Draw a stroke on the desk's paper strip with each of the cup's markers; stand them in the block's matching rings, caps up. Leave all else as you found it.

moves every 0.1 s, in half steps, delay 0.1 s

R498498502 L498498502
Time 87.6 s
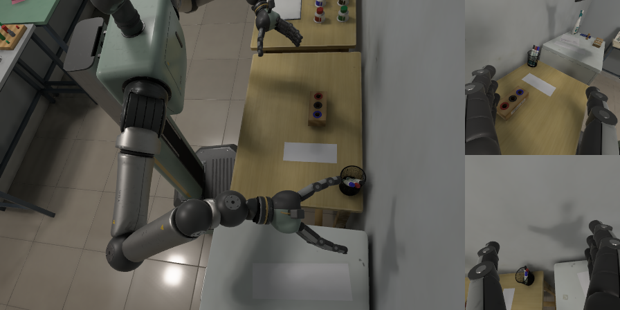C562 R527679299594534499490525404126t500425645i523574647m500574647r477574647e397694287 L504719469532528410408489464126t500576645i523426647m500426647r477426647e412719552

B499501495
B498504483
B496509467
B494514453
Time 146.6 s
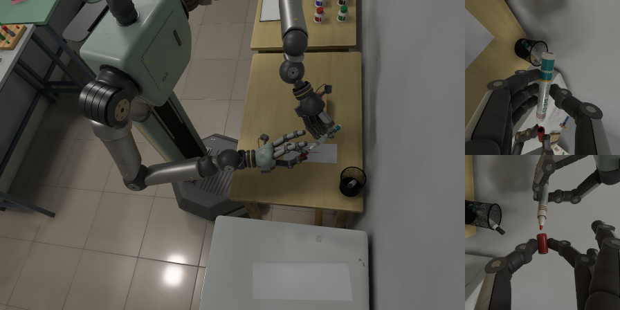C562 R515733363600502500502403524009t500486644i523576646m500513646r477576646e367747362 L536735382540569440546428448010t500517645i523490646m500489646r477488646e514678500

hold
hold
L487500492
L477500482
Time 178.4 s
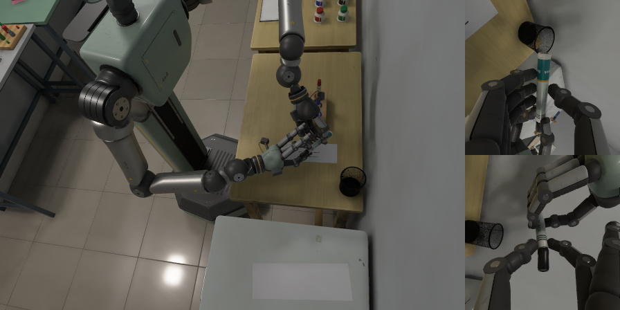C562 R519734367597508525501403524011t500485644i523590639m500513646r477591639e375746355 L530737378535569436558431457015t500517645i523483647m500484646r477485646e515671497

Ri500496502r500496502 L491484519t500508500i500493500m500493500r500493500
R500498502498498500500i500493504r500496502 L488470537500502500500t500512500i500490500m500490500r500490500
R500496512494494499500r500495503 L500470563500508500500t500511500i500490500m500490500r500490500
R504494525486488500500i500494503r500495503 L517478584500512500500i500494500m500494500
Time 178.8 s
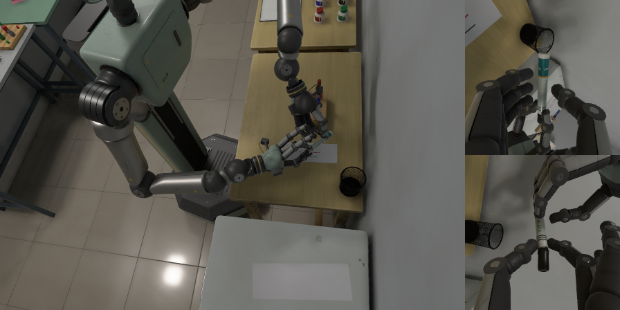C562 R519734367596508526501403525011t500485644i523584642m500513646r477585642e375746354 L528733383534569436557431456030t500524645i523476647m500477647r477477646e515669502

R508490538480482499500 L530488594500516500500m500497500
R511488544476478498500 L536496593500518502500
R511488546472476498500i500497501r500499500 L540500593500518502500e463490591
R509488548472474498500 L541500596500518500500
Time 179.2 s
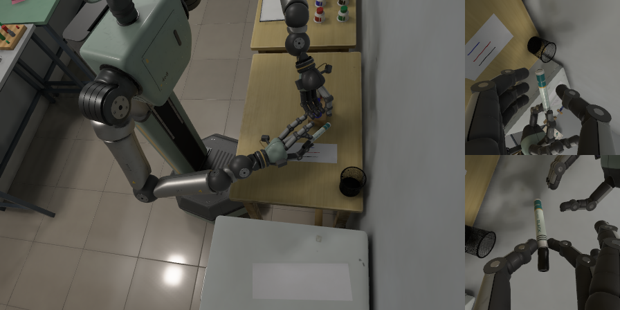C562 R522733376592512537496408540011t500485644i523580644m500513646r477581644e380744349 L535731403526569432552431450039t500529645i523472647m500472647r477472646e509667523

R509488548472474498500 L540498593502520500500
R509488546472474498500r500498501 L540498593502520500500
R511488546472474500500 L541498596500518502500
R511488546472474500500 L540498593500518502500
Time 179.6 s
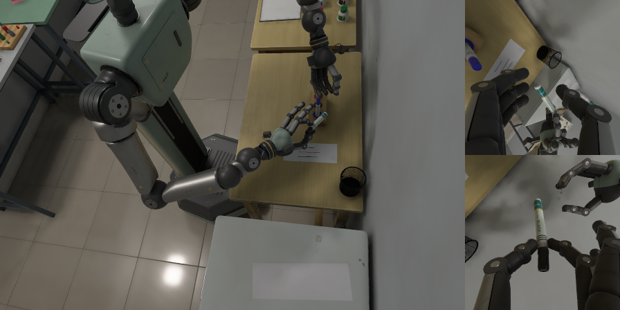C562 R524731386584520551485419557011t500485644i523578645m500513646r477580644e390740341 L545731424516569429544431442039t500529645i523472647m500472647r477472646e501666539

R511488548472474498500 L536498589500518500500
R509486548472474498500 L535498583500516500500e487490520
R509486548472474498500 L528498567500514500500
R509488546472474498500 L519498546500510500500
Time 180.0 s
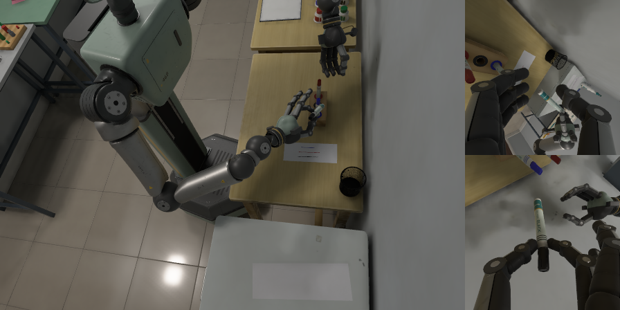C562 R527728397573531561472433569011t500485644i523578645m500513646r477579645e404734336 L553731443507569428537431438039t500529645i523472647m500472647r477472646e494665547

R511488546472474498500 L508500524
R511486546474476498500 L501498506
R509486548474476500500
R509486548472474500500
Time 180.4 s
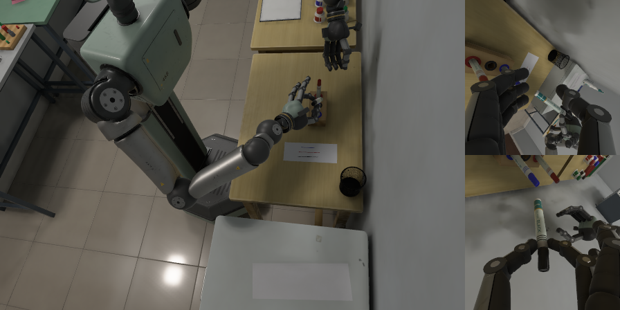C562 R529726408562543566457448574011t500485644i523578645m500513646r477579645e419726335 L555731448505569427535431437039t500529645i523472647m500472647r477472646e494664548

R511486548472474498500
R511486548472474498500
R511486548472474498500
R511486548472474498500
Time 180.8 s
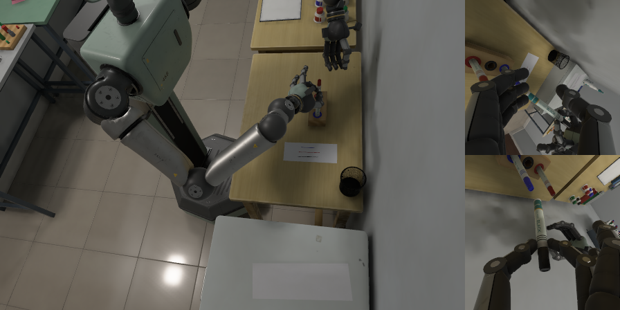C562 R532724419549557566442465574011t500485644i523578645m500513646r477579645e435715338 L555731448505569427535431437039t500529645i523472647m500472647r477472646e494664548

R508496550472476498500e568430529
R508512550472476498500e560434532
R507546544474478498500
R508578540476480498500
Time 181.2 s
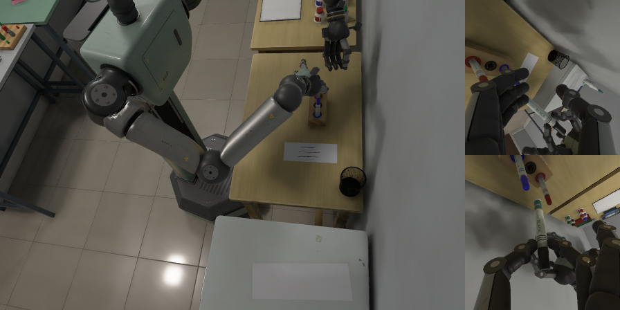C562 R535726430539569561428481567011t500485644i523578645m500513646r477579645e450701344 L555731448505569427535431437039t500529645i523472647m500472647r477472646e494664548

R506594535480482499500
R505588529484484499500
R501576520488488498500
R498554510492494499500
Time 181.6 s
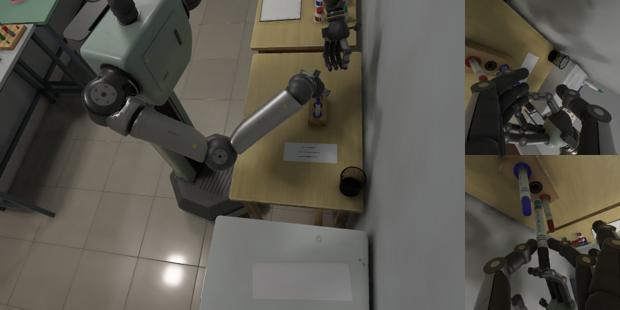C562 R536746437531578555420490559011t500485644i523578645m500513646r477579645e455700354 L555731448505569427535431437039t500529645i523472647m500472647r477472646e494664548

R495528503
R496506499
hold
hold
hold
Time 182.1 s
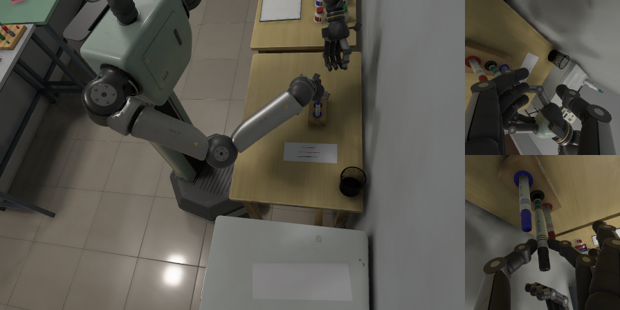C562 R536751438530579553419492558011t500485644i523578645m500513646r477579645e455702356 L555731448505569427535431437039t500529645i523472647m500472647r477472646e494664548

hold
L496498497
R496496497
hold
L498498498
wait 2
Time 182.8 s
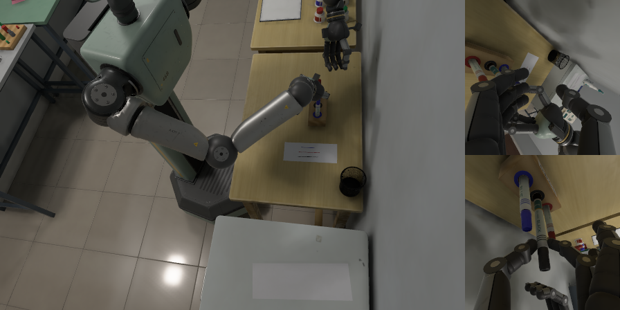C562 R536751438530579553419492558011t500485644i523578645m500513646r477579645e455702356 L555731447505569427535431437039t500529645i523472647m500472647r477472646e494664548

R496504499502500498500
R494508497503500496500
R492510497
R494508497
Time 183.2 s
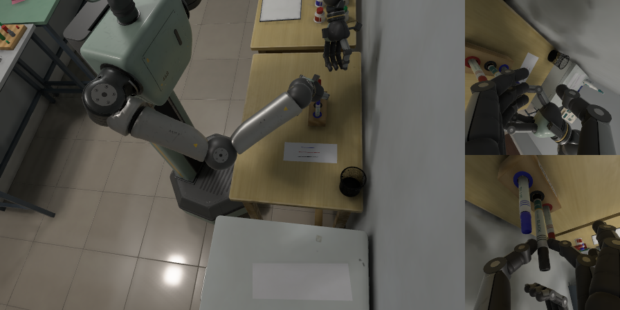C562 R536752438531578554419492558011t500485644i523578645m500513646r477579645e454703355 L555731447505569427535431437039t500529645i523472647m500472647r477472646e494664548

R494510497
R496510497
R501508506493500505500
R508508515484500510500
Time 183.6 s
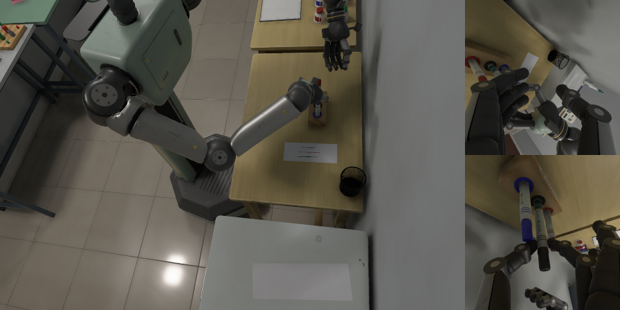C562 R536755437531578554419492558011t500485644i523578645m500513646r477579645e453704355 L555731447505569427535431437039t500529645i523472647m500472647r477472646e494664548

R511514522480500511500
R509524522480500511500
R504528513485500508500
R501530504
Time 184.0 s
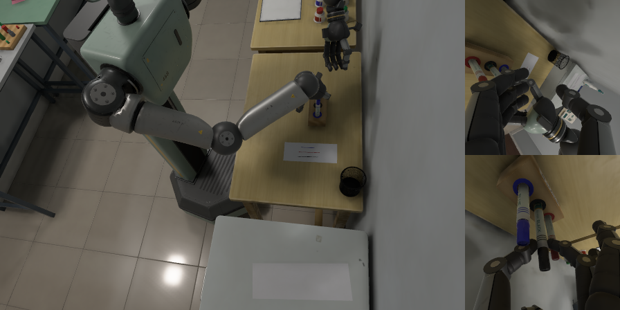C562 R538759441525586544419493559011t500485644i523578645m500513646r477579645e460697367 L555731447505569427535431437039t500529645i523472647m500472647r477472646e494664548

R498520498
hold
hold
R496498499
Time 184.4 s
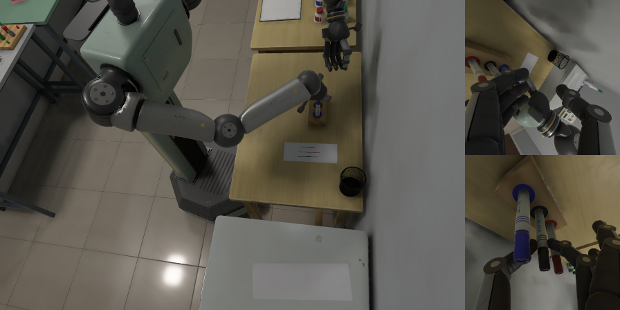C562 R539764442523588541420494559011t500485644i523578645m500513646r477579645e461697370 L555731447505569427535431437039t500529645i523472647m500472647r477472646e494664548

Rt500509497m500485494 L496500501502500500500t500502500i500499500m500498500r500498500
R496496499t500503499m500495498 L493506505506494503500t500505500i500495500m500495500r500495500
Rt500499500m500501500 L491514509509488506500t500508500i500492500m500492500r500492500
L489524517515480508500t500511500i500489500m500489500r500490500
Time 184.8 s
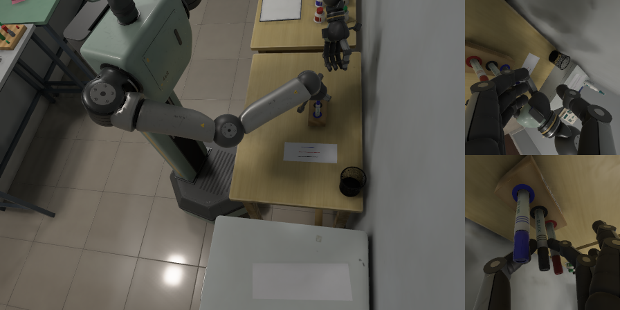C562 R538764442523588541420494559012t500484645i523578645m500514646r477579645e461697370 L555732448505570429536432436042t500531645i523471647m500471647r477471647e494664548

Rt500499500 L487532520518476511500t500512500i500489500m500488500r500488500
R498496500m500500499 L486534522518474511500t500513500i500488500m500488500r500488500
R498492498t500497500m500502500 L486536522520472511500t500513500i500488500m500488500r500488500
R495476495t500492500i500508496m500508500r500508496 L484536522520472511500t500511500i500490500m500490500r500490500
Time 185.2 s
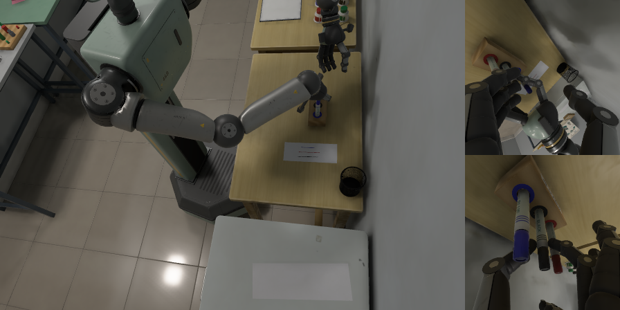C562 R538763442523588541420494559015t500483645i523578645m500515646r477579645e461697370 L553739452511579439552443436067t500543645i523458647m500458647r477458647e493664548

R491456491t500489500i500516491m500511501r500514492 L484534522520472513500
R486436484t500488500i500517490m500512500r500514492 L486534522520474513500
R480424474i500516490r500512492 L488534522520474511500
R465438456i500510493m500505500r500509493e495476441 L486534522520472511500
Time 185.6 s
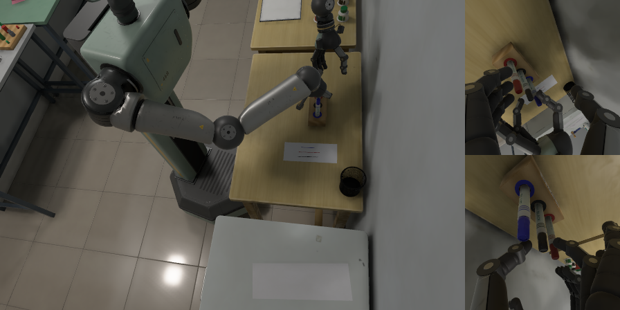C562 R537755440524588541420494559034t500473645i523590638m500525647r477590639e461694367 L550747457513588454570459441086t500553645i523449647m500449647r477449647e495665546

R447462437i500507494e486470411 L487536520520472511500
R439482427r500504497e475468401 L487534520520474511500
R435492425i500502498e469468404 L487534520520474511500
R437498427r500504497e461480413 L486536522520472513500
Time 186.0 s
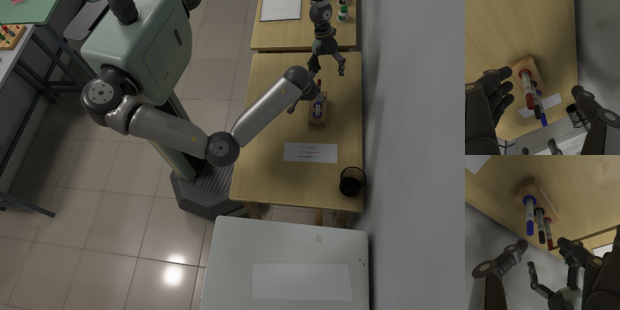C562 R528745428524588541420495559044t500469645i523601631m500530646r477597634e457689349 L548756463512595471584474452087t500553645i523449647m500448647r477448647e499665542

R441498436500500502500i500501499r500504496e460500433 L488536522520472513500
R455498450e465506452 L488536522520474511500
R468498462r500503497 L489536518520474511500
R481498481r500503498 L488536502518474511500
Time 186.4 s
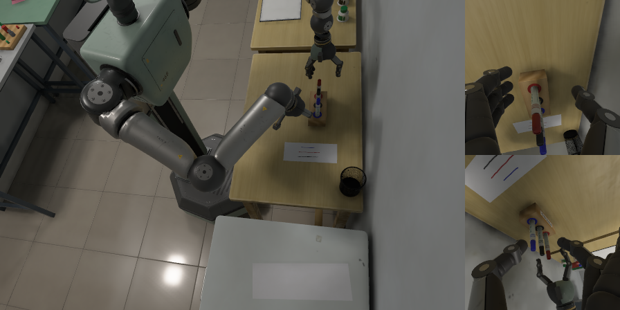C562 R516745414524588540420495560044t500468645i523602629m500530647r477599632e449687332 L546765468507599488594490468087t500553645i523449647m500448647r477448647e503667535

L483536481517476511500e533512432
Rr500503497 L483528453511486506500
L486516433
L486510437
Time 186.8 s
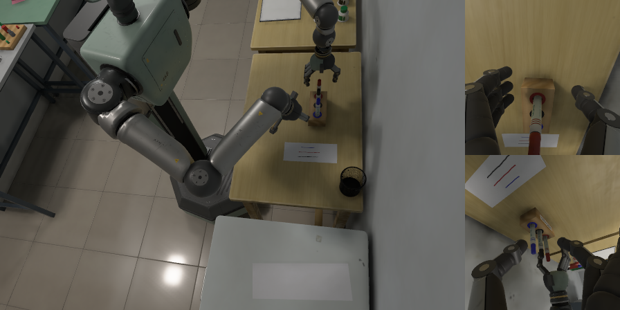C562 R514745412523588540420494559044t500468645i523602629m500530647r477601630e447687330 L543772464500600500599500483087t500553645i523449647m500448647r477448647e509670522

L488504449500498500500
L492500472
hold
L498498500
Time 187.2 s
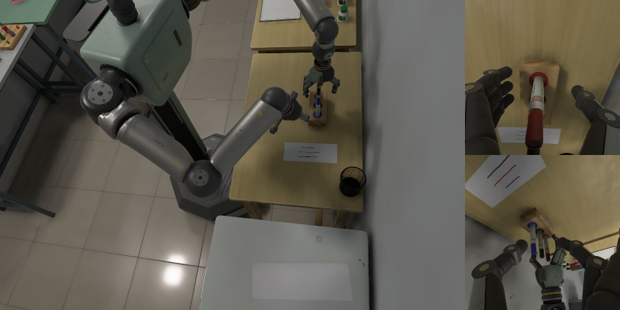C562 R514745412523588540420494559044t500468645i523602629m500530647r477602629e447687330 L541774454500600500599500484087t500553645i523449647m500448647r477448647e512672514

hold
L496500499
L492514501
L488528502
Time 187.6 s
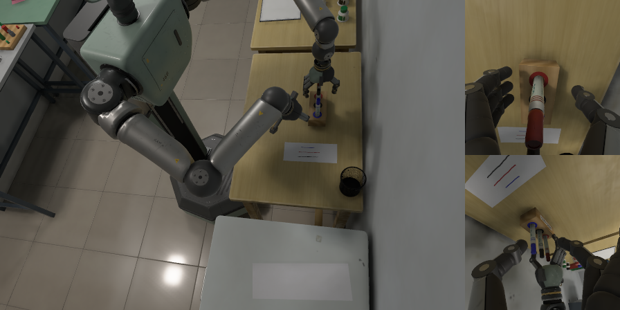C562 R514745412523588540420494559044t500468645i523602629m500530647r477602629e447687330 L541775454500600500599500484087t500553645i523449647m500448647r477448647e512672514

L489536502
L496536501
L498528500
R498500498 L496526501
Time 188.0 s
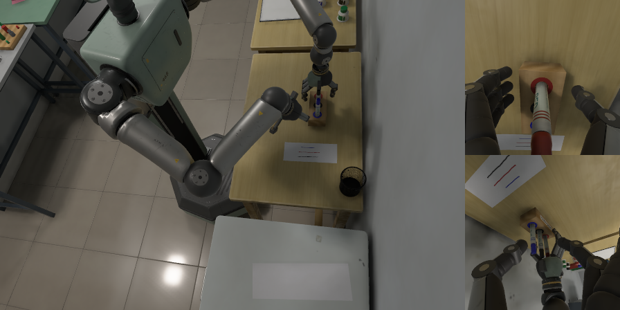C562 R514745412524588540420494559044t500468645i523602629m500530647r477602629e447687330 L540780454500600500599500484087t500553645i523449647m500448647r477448647e512675513

L495520505
L495512507
L495494505
L494478501
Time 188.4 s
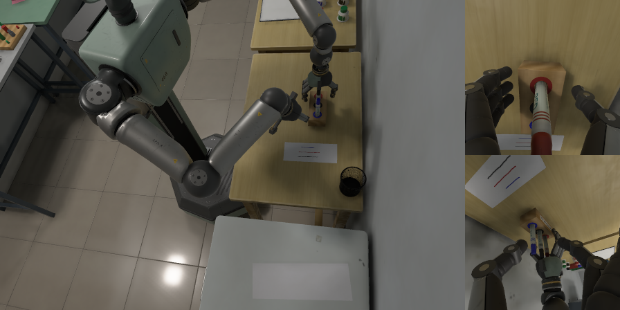C562 R514745411524588540420494559044t500468645i523602629m500530646r477602629e447687330 L540780454500600500599500484087t500553645i523449647m500448647r477448647e512675513

L493478481
L489484458500500498500e510494465
L486492445e512498451
L488500447e510500453
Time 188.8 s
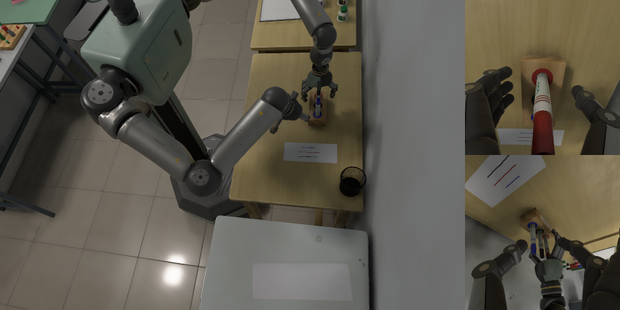C562 R514745412523588540420494559044t500468645i523602629m500530647r477602629e447687330 L538777450500600500599500484087t500553645i523449647m500448647r477448647e513674511

L493520468e506512462
L496536489e502520476
L498532502e498524489
L495526505e500516490
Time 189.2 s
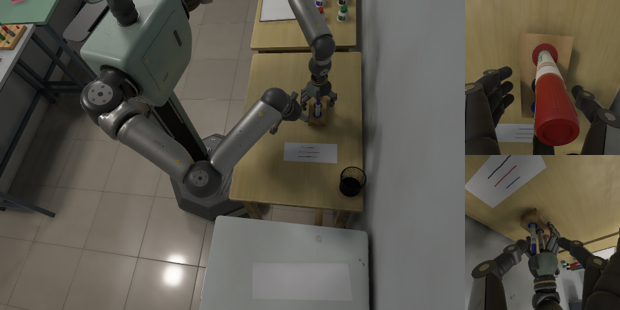C562 R514745411523588540420494559044t500468645i523602629m500530647r477602629e447687330 L537780442500600500599500484087t500553645i523449647m500448647r477448647e514675504

L495520505e499512496
L497510506e501504496
L497492506e499496504
L496476501
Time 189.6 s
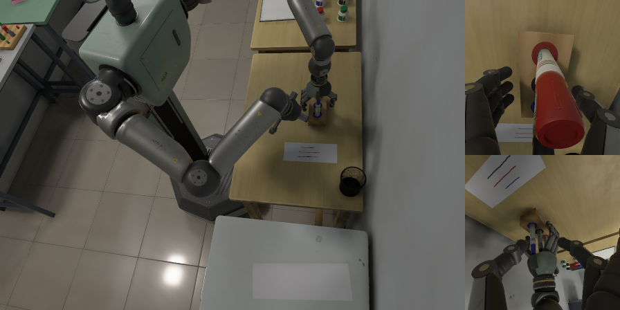C562 R514745412524588540420494559044t500468645i523602629m500530647r477602629e447687330 L537780442501600500599499484087t500553645i523449647m500448647r477448647e514675503

L492478476
L490486448
L488494435
L490500438
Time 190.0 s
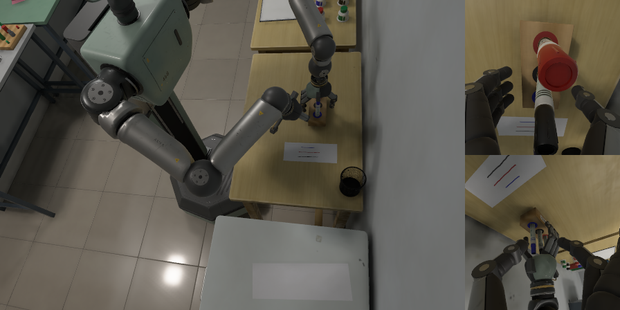C562 R514745412523588540420494559044t500468645i523602629m500530647r477602629e447687330 L536777437500600500599500484087t500553645i523449647m500448647r477448647e515674500

L492520462
L496536487
L498532502
L495526505
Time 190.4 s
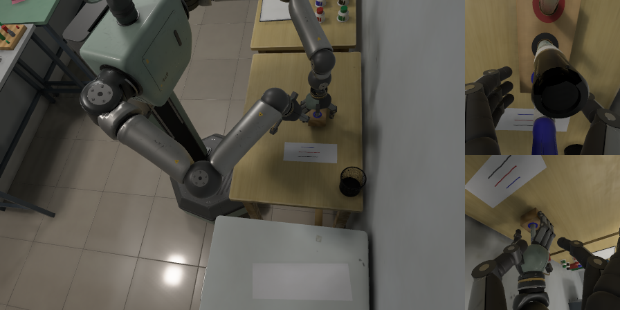C562 R514745411523588540420494559044t500468645i523602629m500530647r477602629e447687330 L535780428500600500599500484087t500553645i523449647m500448647r477448647e515677491

L497520506
L497510506
L497492506
L497472506
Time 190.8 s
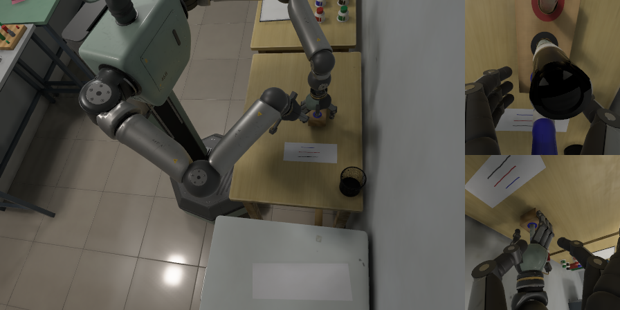C562 R514745411524588540420494559044t500468645i523602629m500530646r477602629e447687330 L535781428500600501599500484087t500553645i523449647m500448647r477448647e515677491

L497454504
L496438501e505452505
L496420499e504424503
L498406502e502406498
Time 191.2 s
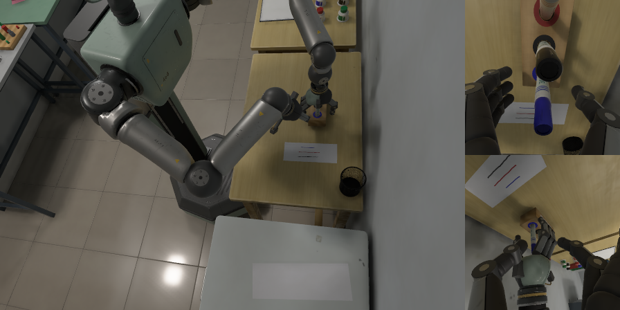C562 R514745412523588540420494559044t500468645i523602629m500530646r477602629e447687330 L535772429500600500599500484087t500553645i523449647m500448647r477448647e515671493

L495400505500498500500e496398497
L490400511e491408507
L478408525e486420524
L466424537e484436538
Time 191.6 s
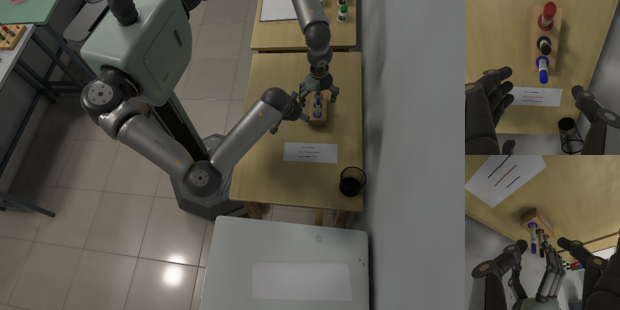C562 R514745411523588541420494559044t500468645i523602629m500530647r477602629e447687330 L534751429501600500599499484087t500553645i523449647m500448647r477448647e515650495

L468440537e486456536
L475458528
L486478514
hold
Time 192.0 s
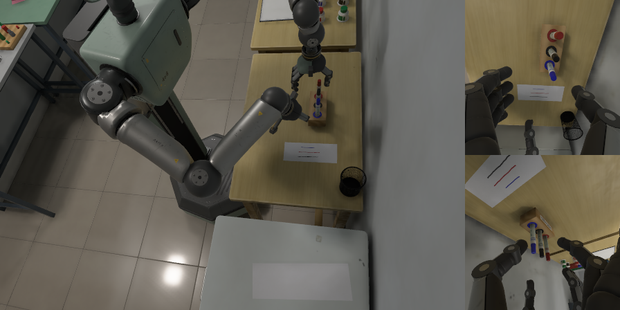C562 R514745412523588540420494559044t500468645i523602629m500530647r477602629e447687330 L528738437500600500599499484087t500553645i523449647m500448647r477448647e511640504

hold
hold
hold
hold
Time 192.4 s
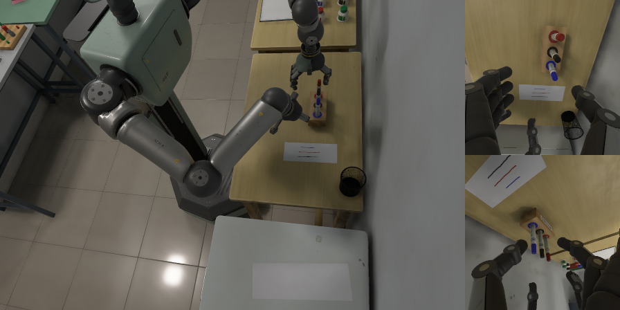C562 R514745412523588540420494559044t500468645i523602629m500530646r477602629e447687330 L528737437500600500599500484087t500553645i523449647m500448647r477448647e511639504

hold
hold
hold
hold
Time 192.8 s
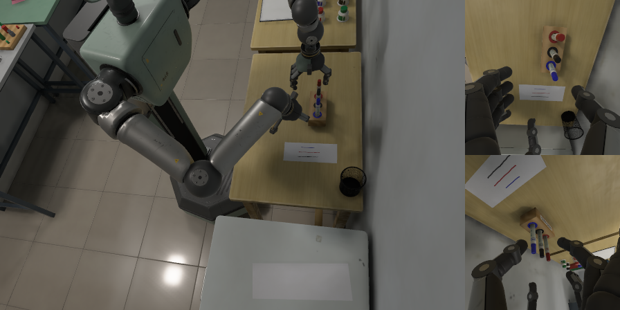C562 R514745412523588540420494559044t500468645i523602629m500530647r477602629e447687330 L528737437500600500599500484087t500553645i523449647m500448647r477448647e511639504

hold
hold
hold
hold
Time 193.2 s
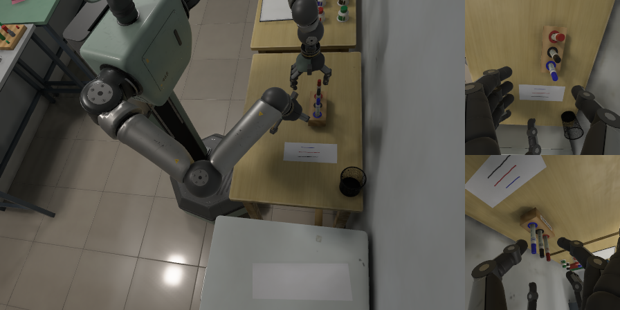C562 R514745412523588540420494559044t500468645i523602629m500530647r477602629e447687330 L528737437500600500599500484087t500553645i523449647m500448647r477448647e511639504

done
